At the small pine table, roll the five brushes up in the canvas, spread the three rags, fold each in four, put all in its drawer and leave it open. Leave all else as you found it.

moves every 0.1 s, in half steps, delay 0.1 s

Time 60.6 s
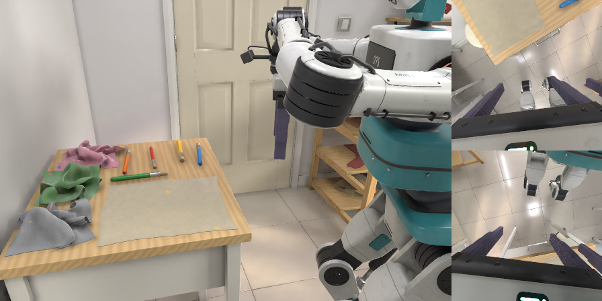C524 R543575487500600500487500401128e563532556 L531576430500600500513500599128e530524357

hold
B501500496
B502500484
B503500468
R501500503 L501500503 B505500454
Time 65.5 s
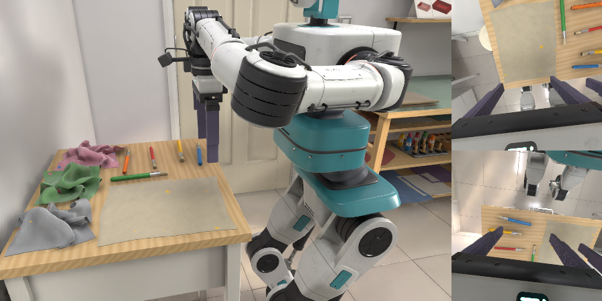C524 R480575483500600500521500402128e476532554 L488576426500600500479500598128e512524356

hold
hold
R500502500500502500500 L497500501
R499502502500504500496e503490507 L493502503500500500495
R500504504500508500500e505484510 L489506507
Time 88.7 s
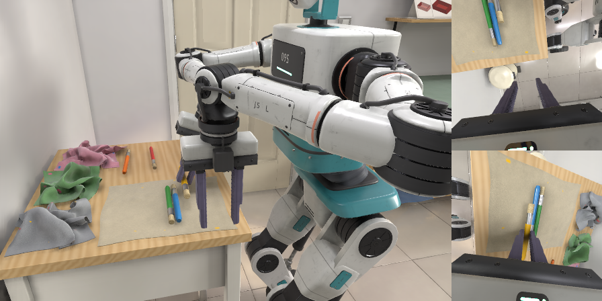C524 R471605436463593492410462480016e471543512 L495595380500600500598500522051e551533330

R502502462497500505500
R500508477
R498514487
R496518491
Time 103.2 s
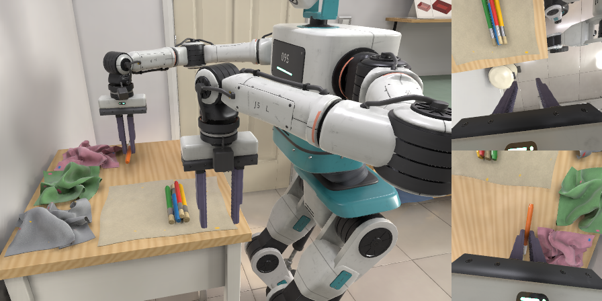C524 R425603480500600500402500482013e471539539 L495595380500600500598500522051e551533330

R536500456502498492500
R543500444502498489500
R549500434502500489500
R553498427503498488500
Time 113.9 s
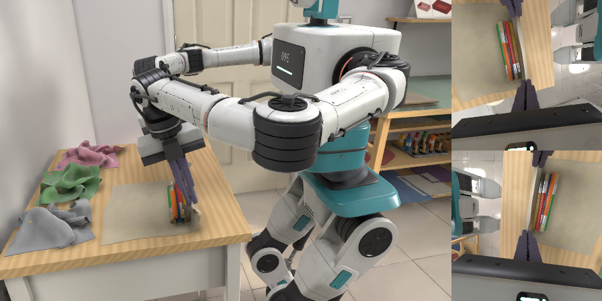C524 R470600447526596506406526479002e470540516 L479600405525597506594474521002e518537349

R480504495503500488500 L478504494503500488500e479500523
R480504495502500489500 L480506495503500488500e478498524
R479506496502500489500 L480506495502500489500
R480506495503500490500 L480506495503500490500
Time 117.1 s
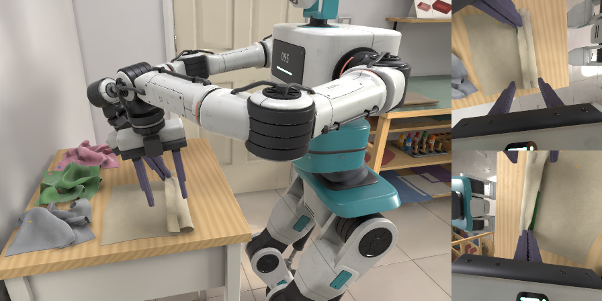C524 R459605444546588510414547481002e474542496 L467597405511599508597488522071e516534351

L510498522512500519504
L507498519510500515500
L506500513506500509500
L505500508505500503500
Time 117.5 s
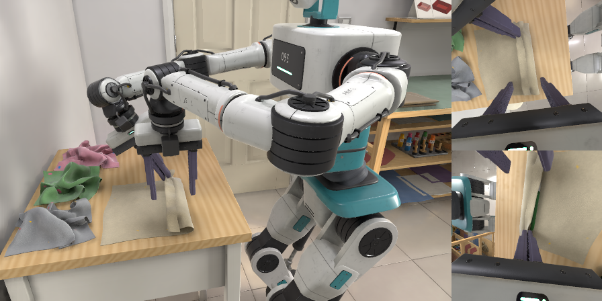C524 R459605444546588510414547481002e474542496 L469597409497599516598499522075e522535345

L501500503502500501500
hold
hold
R500500500500500500514
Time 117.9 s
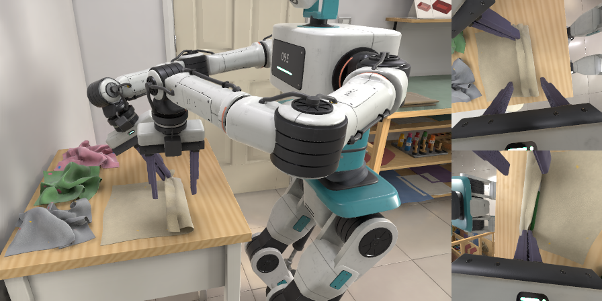C524 R459605444546588510414547481002e474542496 L469597410496598517598500522075e523536344

R497500501500500500512
R496498500
R496496500500500500518
R494490499498500503500
R494484499497500510515
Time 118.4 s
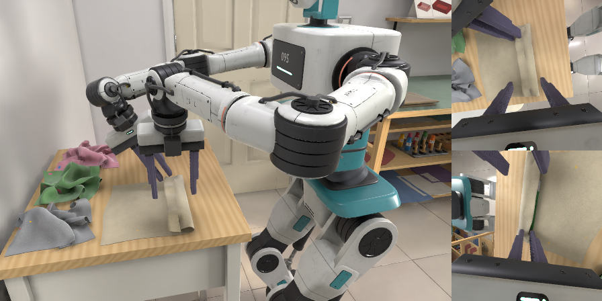C524 R458605444546588510414547481016e475542496 L469597410496598517598500522075e523536344

R494480499492500516500
R494476499490502520513
R494476499489502522500
R497482498489502522511
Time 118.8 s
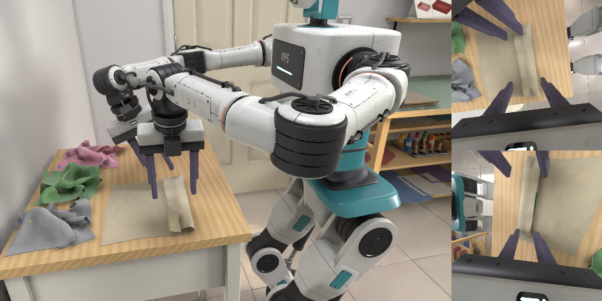C524 R457601444535593505409536479040e472540505 L469597410496598517598500522075e523536344

R502490497487504518500
R509494494483504516511
R513496489481502516500
R519498484480502518509
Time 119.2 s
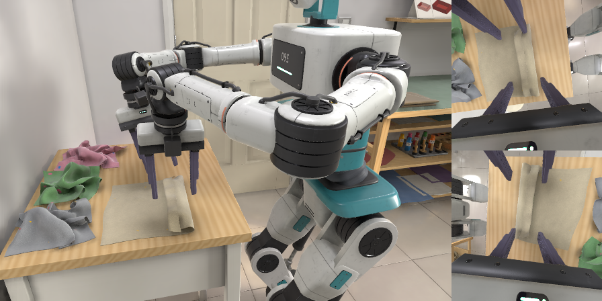C524 R457598443520598495404519479062e470539516 L469597410496598517598500522075e523536344

R522498483479502515500
R522498483481500512504
R515498486483500509500
R512498491488500504500
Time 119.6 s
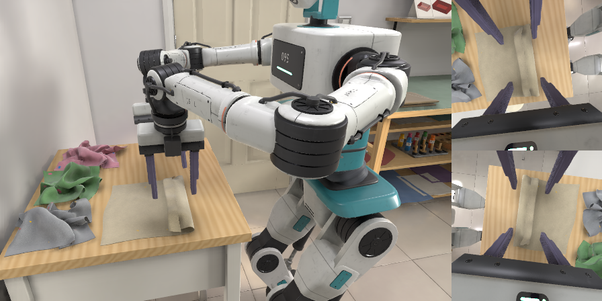C524 R462597439508598480403504478075e470541526 L469597410496598517598500522075e523536344

R508500495
hold
R498500499500500500500
hold
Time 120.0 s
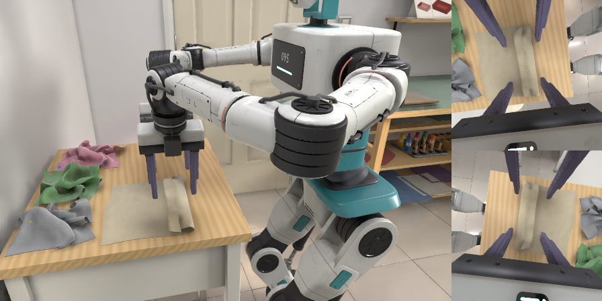C524 R463597438506597475402500478075e470542529 L469597410496598517598500522075e523536344

hold
R500500500
R501502498 L499500497501500503500
R504504498502500501500 L499498495499500506500
R506506494 L497494489497500512503
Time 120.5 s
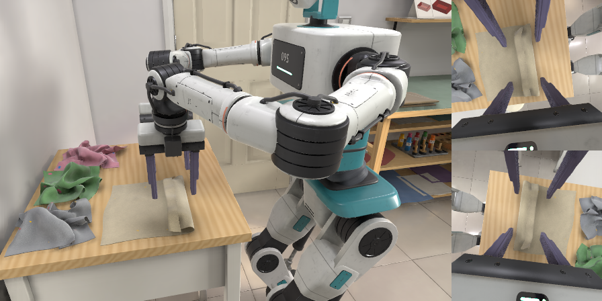C524 R463597438506597474402500478075e470542529 L469597410495598517598501522075e524536344

R508506491502500501500 L498490485498500520500
R509508489504500500500 L497490477496500526500
R508508486504500500500 L495490474496500530500
R508510484504500500503 L495488474495500532493
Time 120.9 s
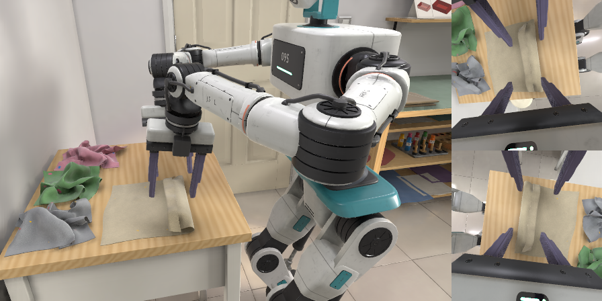C524 R465599436505597477402500478075e470542526 L469595406479597514596518522078e530535340

R508512479504500500500 L494486475495500532500
R508514475506500501495 L496486476496502530500
R508514472505500503500 L496488476496502526500
R507514474503500502490 L497492482496500521500
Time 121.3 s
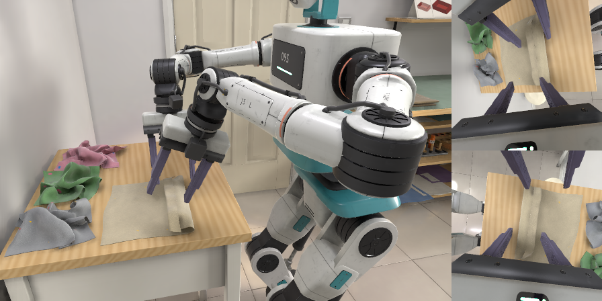C524 R467601432505598481402501478078e470542519 L468592401459590511590539520071e541536334

R505516480 L497494489498500515500
R504520486502500501500 L499496495499500509500
R501520494
R501522498
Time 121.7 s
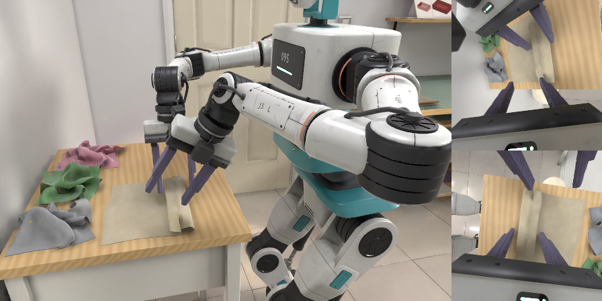C524 R468605427504598483402500478068e470543513 L467591398448585510584550519071e547536331

R500526500
R500526500
R500522500
R500518500
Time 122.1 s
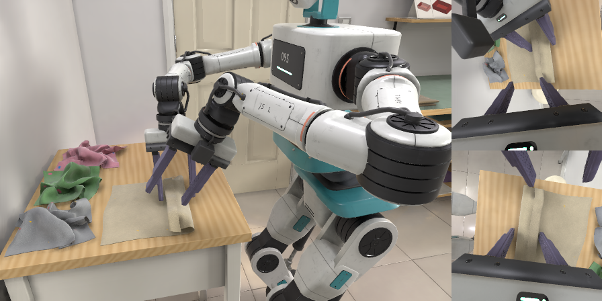C524 R468610427504598483402500478068e471546513 L467591398448585510584550519071e547537331

R500514500
R500508500
hold
hold
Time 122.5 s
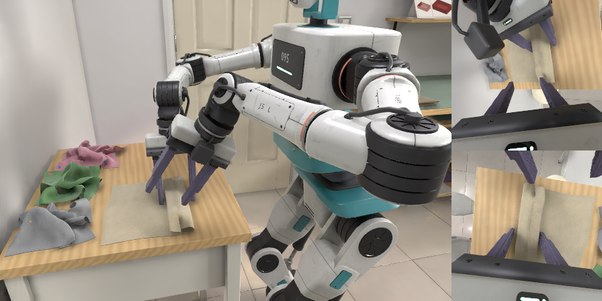C524 R468613427504598483402500478068e471547513 L467591398448585510584550519071e547537331

R500500500500500500497
R500500500500500500496
R500500500500500500508
R500500500500500500497
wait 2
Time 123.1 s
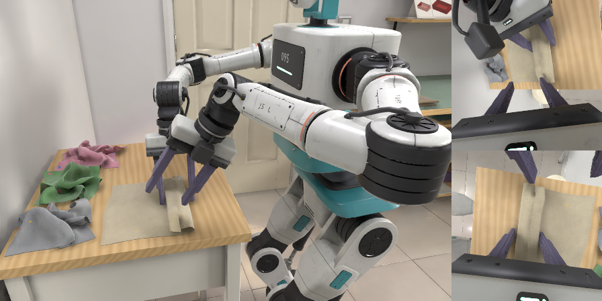C524 R468613427504598483402500478064e471547513 L467591398448585510584550519071e547537331

R500500500500500500508
R500500500500500500497
hold
hold
hold
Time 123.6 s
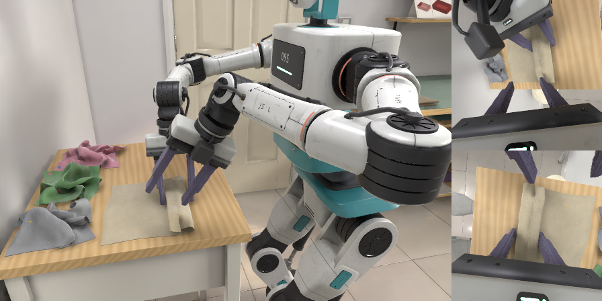C524 R468613427504598483402500478062e471547513 L467591398448585510584550519071e547537331

R500500500500500500497
hold
R500500500500500500497
hold
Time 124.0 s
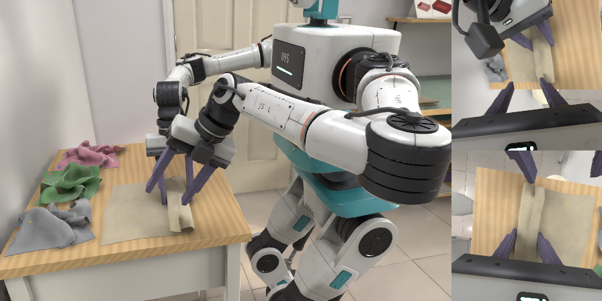C524 R468613427504598483402500478052e471547513 L467591398448585510584550519071e547537331

R500500500500500500497
hold
R500500500500500500497
hold
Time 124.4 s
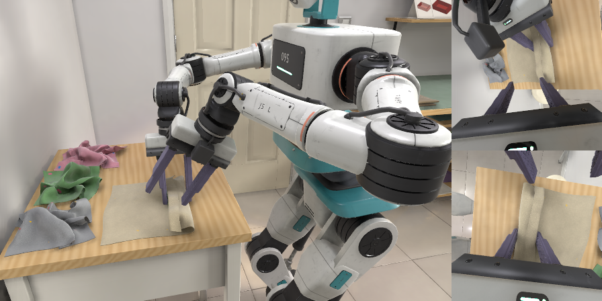C524 R468613427504598483402500478047e471547513 L467591398448585510584550519071e547537331

hold
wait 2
R500498500501500498500
R500496500502500497500
R500492500500500496500
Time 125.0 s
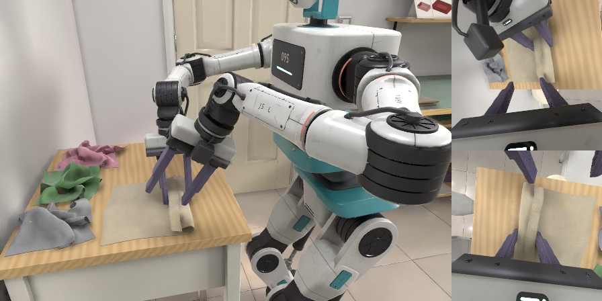C524 R468613427505598483402501478047e471547513 L467591398448585510584550519071e547537331

R498490499500500493500
R497488501501500491500
R498486499503500490500
R498486499503500490500
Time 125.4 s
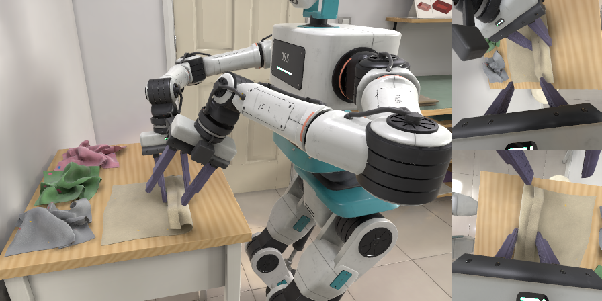C524 R468611427509598484403505478047e471547512 L467591398448585510584550519071e547537331

R498488499502500489500
R497490501503500488500
R496492500503500483500
R494492499504500481500
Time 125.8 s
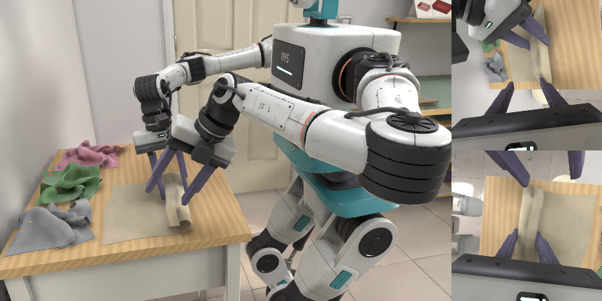C524 R467609427519597487404516478047e471546509 L467591398448585510584550519071e547537331

R492492498506500478500
R492490498505500477500
R492490498505500477500
R491492499506500478500
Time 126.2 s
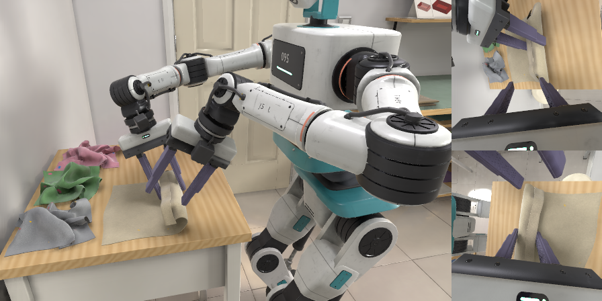C524 R465607426536593490408533479047e473545502 L467591398448585510584550519071e547537331

R492494498504500481500
R494496499503500488500
R496496500502500492500
hold
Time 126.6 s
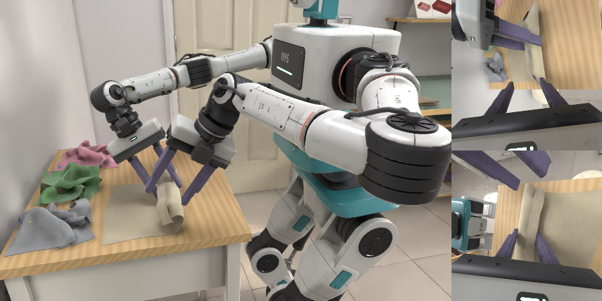C524 R464605426548588493413546480047e477544491 L467591398448585510584550519071e547537331

hold
R500500500500502500500
hold
hold
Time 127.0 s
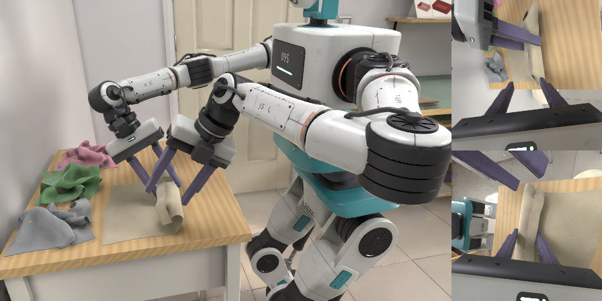C524 R464605426549587493414547481047e477544490 L467591398448585510584550519071e547537331

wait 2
L501502505
L504506512499500502500
L508512521500500504500
L510514530499500506500
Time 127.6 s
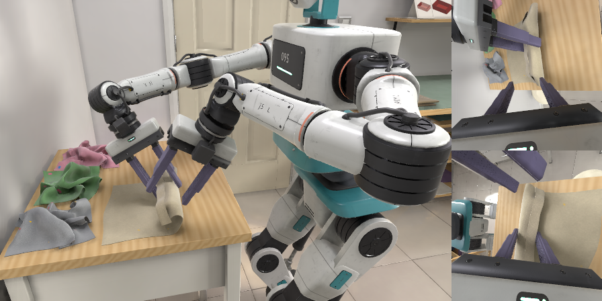C524 R464605426549587493414547481047e477544490 L467591399447584509584550519071e546537331

L510516534498500508500
L509518536498500508500
L505518534499500509500e477514512
L504518528499500509503e479512511
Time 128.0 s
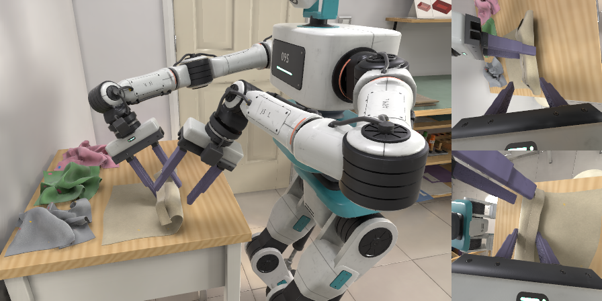C524 R464605426549587493414547481047e477544490 L469595405443582508582555519071e542540333

L498518522498500511500
L491518518497500512496
L486516515496500514500
L485516514495500516490
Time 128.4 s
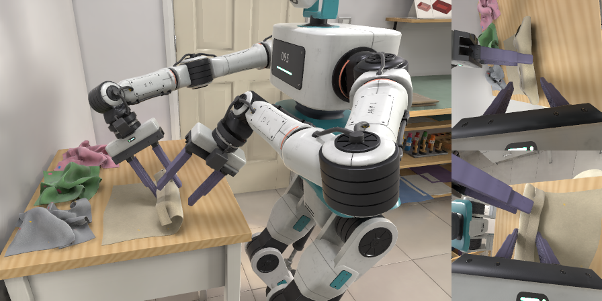C524 R464605426549587493414547481047e477544490 L469599412436577507576562518074e537544336

L484516511495500516500
L484514507498500515496
L486512503498500515500
L488510504495502516495
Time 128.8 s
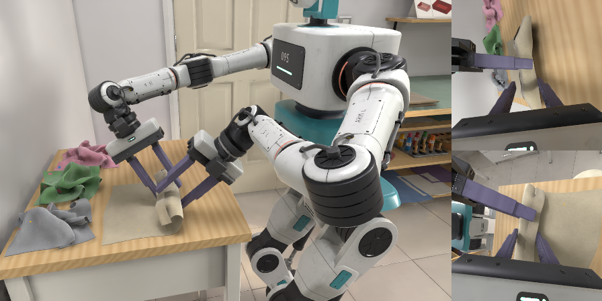C524 R464605426549587493414547481047e477544490 L465602414428569505569571516060e535550339

L487508502495500516500
L488508500498500515495
L488508500498500515500
L491508499497500512500
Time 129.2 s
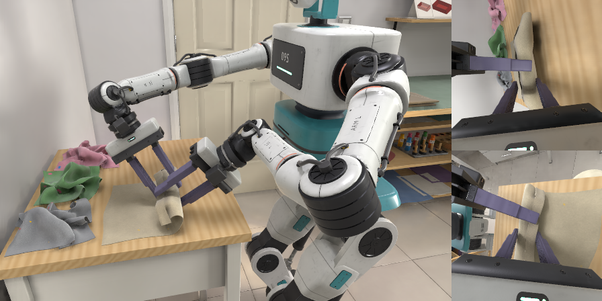C524 R464605426549587493414547481047e477544490 L462604414420560503560579514050e535555340

L493504500497500510500
L495502501499500506500
hold
L500500500500500500503
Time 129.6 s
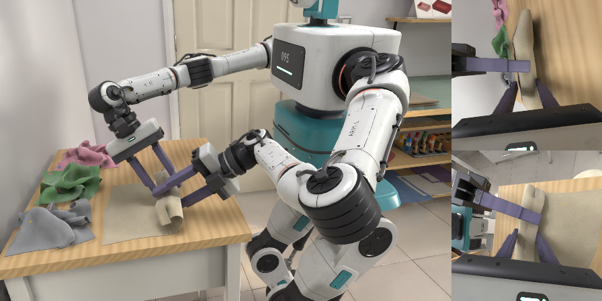C524 R464605426549587493414547481047e477544490 L461605414416554502554584512050e536558341

hold
L500500500
hold
L500500500500500500495
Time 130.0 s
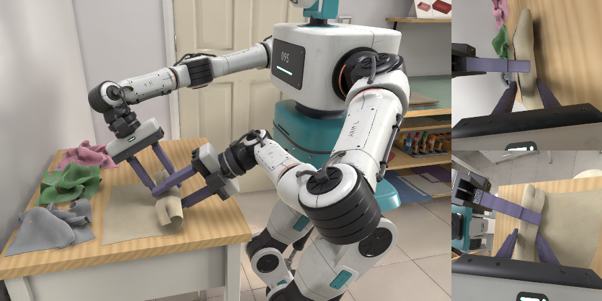C524 R464605426549587493414547481047e477544490 L461605414416554502553584512053e536558341

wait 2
L500500500500500500508
hold
L500500500500500500497
L500500500500500500497
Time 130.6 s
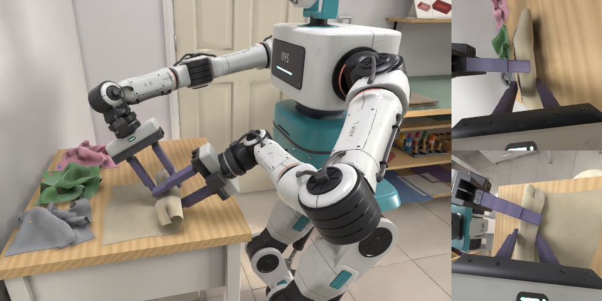C524 R464605426549587493414547481047e477544490 L461605414416554502553584512051e536558341

hold
hold
hold
L500500500500500500497
hold
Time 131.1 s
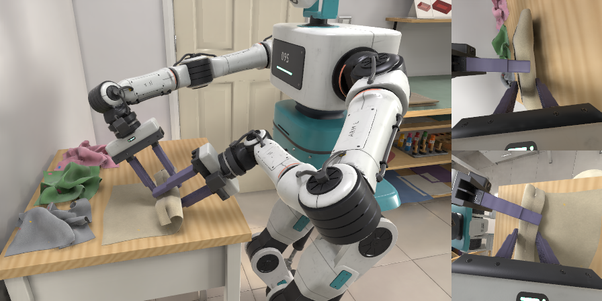C524 R464605426549587493414547481047e477544490 L461605414416554502553584512048e536558341

hold
L500500500500500500497
hold
L498502499500500500497
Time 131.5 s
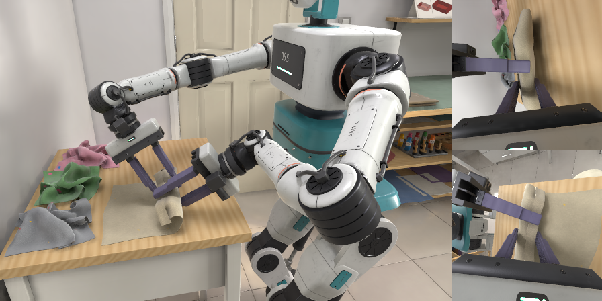C524 R464605426549587493414547481047e477544490 L461605414416554502553584512042e536558341

L496504500
L496504500500500500497
hold
L500500500500500500497
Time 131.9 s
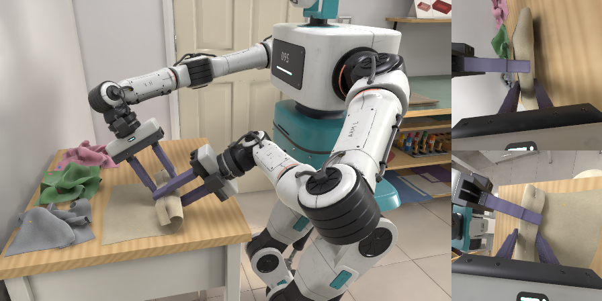C524 R464605426549587493414547481047e477544490 L460606414416554502553584512036e536558341

hold
L500500500500500500497
hold
L500500500500500500497
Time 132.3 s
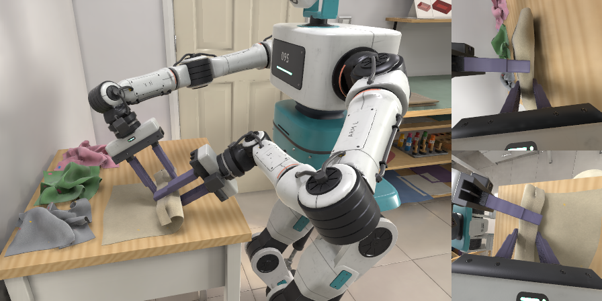C524 R464605426549587493414547481047e477544490 L460606414416554502553584512030e536558341

hold
hold
hold
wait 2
R500500500500498500515
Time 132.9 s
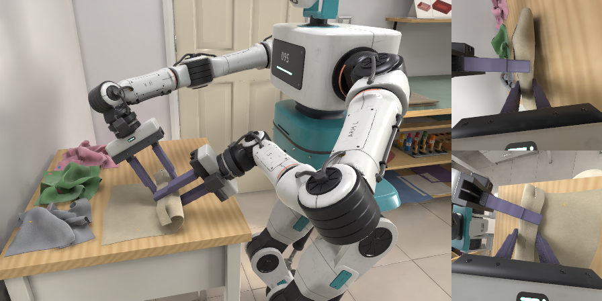C524 R464605426549587493414547481047e477544490 L460606414416554502553584512029e536558341

hold
hold
hold
L500498500500500500497
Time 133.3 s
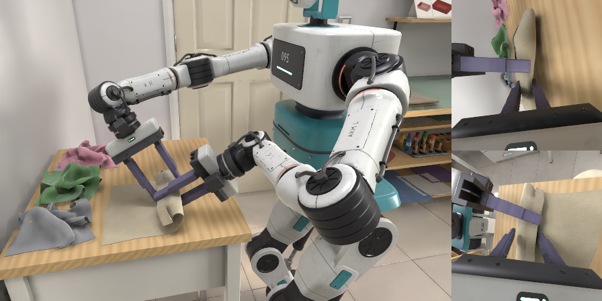C524 R464605426549587493414547480062e478544489 L460606414416554502554584512028e536558341

hold
hold
hold
L500500500500500500497
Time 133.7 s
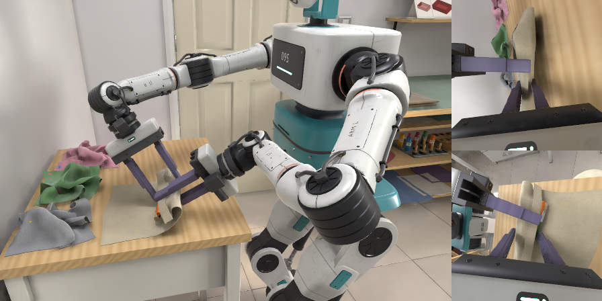C524 R464605426549587493414547480062e478544489 L460606414416554502554584512026e536558341

hold
L498500499502500501497
hold
hold
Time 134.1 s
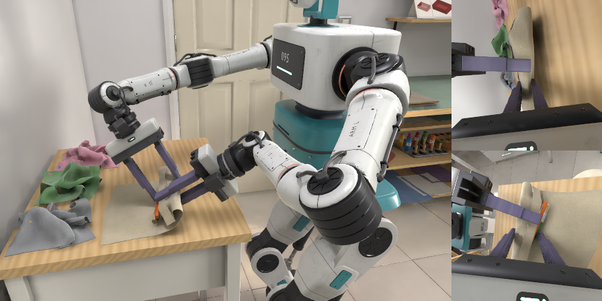C524 R464606426548587493414546481063e478544489 L460606414416554502553584512023e536558341

hold
hold
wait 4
R503502499
R504504500
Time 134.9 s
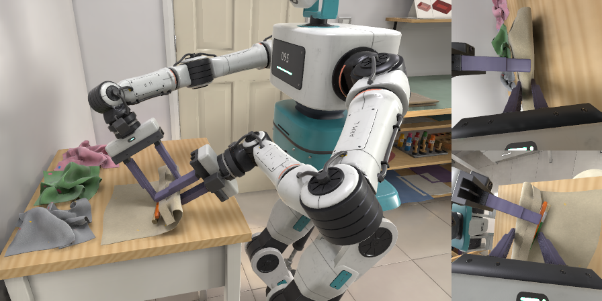C524 R464606426548587493414546481063e478544489 L460606414416553503553584512023e536558341

R504506500
R503506502 L499500502
R502504501 L499500502500500500497
hold
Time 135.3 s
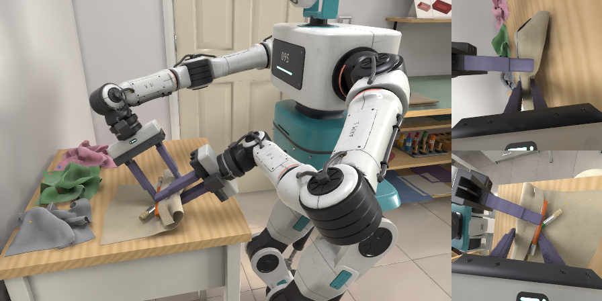C524 R465607426549587493414547480062e477545490 L460606414416553502553584512021e536558341

hold
R500500500500500500497 L500500500500500500508
R500500500500500500496
R500500500500500500508
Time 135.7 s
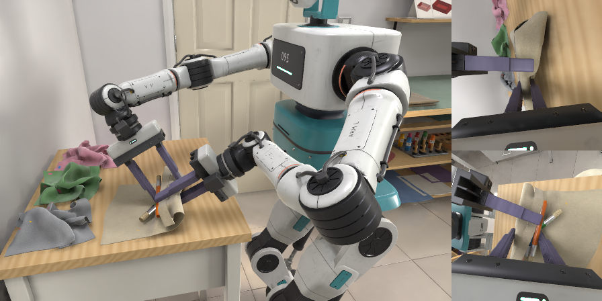C524 R465607426549587493414547480062e477545490 L460606414416554502553584512019e536558341

R502500501500500500497
hold
R500500500
hold
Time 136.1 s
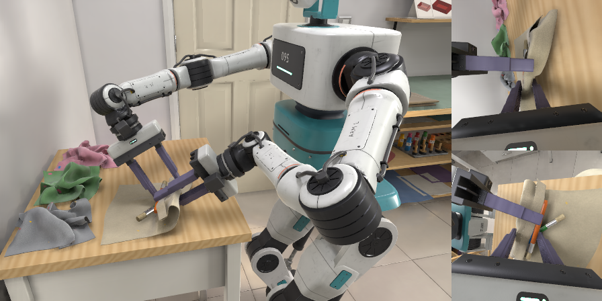C524 R465607426548587493414546481056e477545491 L460606414416554502554584512028e536558341

hold
R500500500498500499497 L500500500500500500506
hold
R500500500500500500497
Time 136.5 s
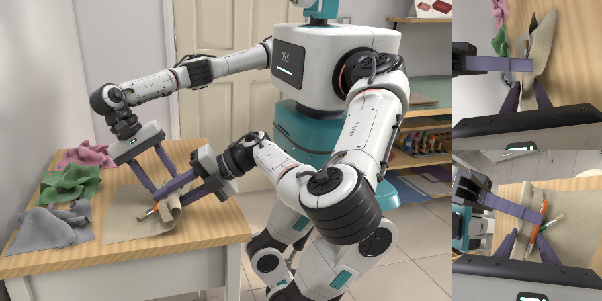C524 R465607426549587493414547480053e477545491 L460606414416554502553584512034e536558341

hold
hold
R500500500500500500497
hold
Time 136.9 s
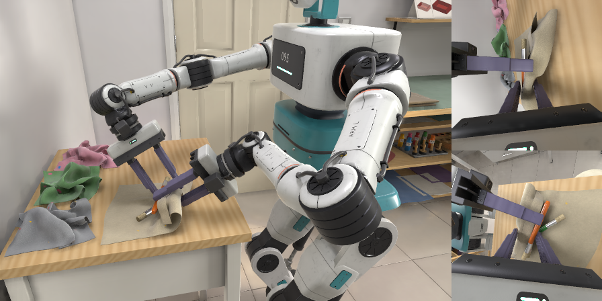C524 R465607426549587493414547480047e477545491 L460606414416554502553584512034e536558341

R500500500500500500497
hold
hold
hold
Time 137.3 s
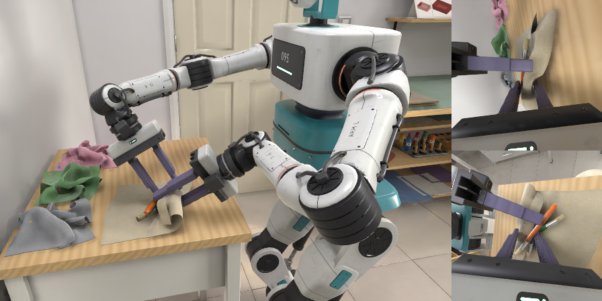C524 R465607426549587493414547480045e477545490 L460606414416554502554584512034e536558341

hold
hold
hold
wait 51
L500498500500500500505
